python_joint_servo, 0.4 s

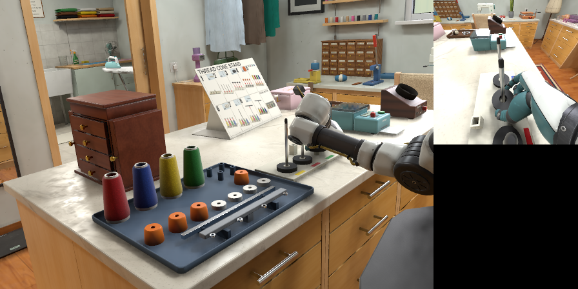R joints 27 35 74 -16 -87 124, 487 -634 42, 48 -33 -81, -56 -83 0, 35, tips 16 13 124, 15 80 125, 6 45 63, -10 42 56, -22 42 51. Torso joints 339. Base. Camera 65 473 416, 56 -77 -29, -82 -57 -7
arm.servo_j([0.464, 0.608, 1.290, -0.281, -1.525, 2.157])
arm.gripper.move(0.035)
arm.move_thumb(0.016, 0.013, 0.124)
arm.move_index(0.015, 0.080, 0.125)
arm.move_middle(0.006, 0.045, 0.063)
arm.move_ring(-0.010, 0.042, 0.056)
arm.move_little(-0.022, 0.042, 0.051)
torso.move(0.339)
base.move(0.000, 0.000, 0.000)

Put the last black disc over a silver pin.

arm.servo_j([0.463, 0.604, 1.288, -0.284, -1.523, 2.159])
arm.gripper.move(0.020)
arm.move_thumb(0.017, 0.028, 0.123)
arm.move_index(0.016, 0.065, 0.123)
arm.move_ring(-0.010, 0.043, 0.056)
arm.move_little(-0.021, 0.041, 0.051)
